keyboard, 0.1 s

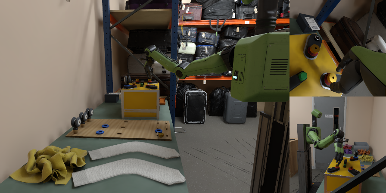R 36 135 1408, 20 98 7, -32 0 95, 19, tips 15 23 125, 15 71 126, 7 43 74, -10 40 66. Base. Camera 391, 0 20 98, 100 0 0

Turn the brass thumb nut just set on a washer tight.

> f2 i1 q3 l2
